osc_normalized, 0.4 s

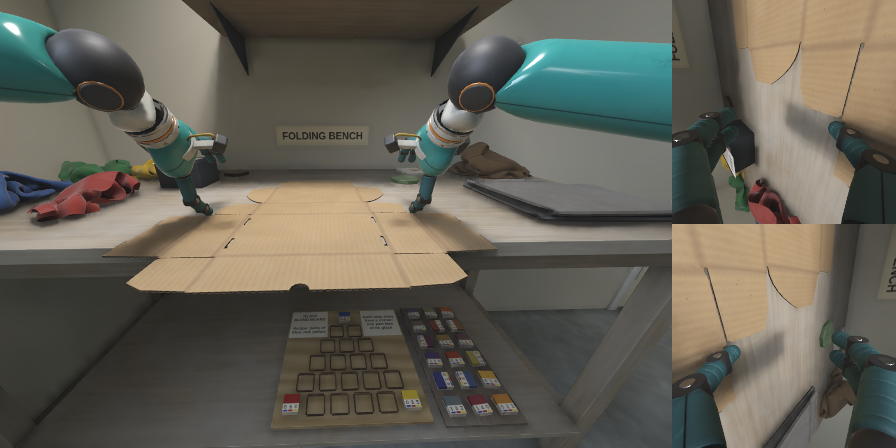R 654 -176 858, 75 0 -66, 66 -1 75, 101, tips 0 -58 146, 12 60 147, -12 60 147. L 655 234 859, 75 0 -66, -66 0 -75, 102, tips 0 59 146, 12 -60 146, -12 -60 146. Base. Camera 190 -3 964, 92 -3 -39, -4 -100 0

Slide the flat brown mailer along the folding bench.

[0.048, 0.004, 0.130, 0.003, -0.015, 0.044, -0.32, 0.000, 0.147, 0.020, 0.000, -0.076, 0.001, 0.000, -0.076, 0.001, -0.023, -0.043, 0.116, 0.094, -0.009, -0.084, -1.00, 0.000, 0.073, -0.019, 0.000, -0.060, 0.000, 0.000, -0.060, 0.000, 0.000, 0.000, 0.000]
